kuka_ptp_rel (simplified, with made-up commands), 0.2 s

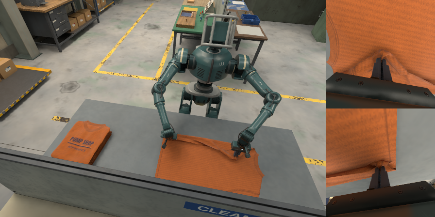R joints 75 23 -111 52 -69 88 -154, 462 -222 830, -51 0 -86, -1 -100 0, 4. L joints 78 36 -104 71 -92 67 -145, 536 246 850, -1 -1 -100, -2 -100 1, 3. Torso joints 462. Base. Camera 1263 -160 1906, -71 -10 -70, -17 98 3

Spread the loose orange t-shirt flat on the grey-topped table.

R: PTP_REL {A1 -0.39, A2 -0.94, A3 0.15, A4 -2.11, A5 -0.23, A6 -0.23, A7 -1.03}
R: GRIP(0.0)
L: PTP_REL {A1 -1.04, A2 -2.46, A3 0.49, A4 -5.03, A5 0.83, A6 -0.26, A7 -2.64}
L: GRIP(0.0)
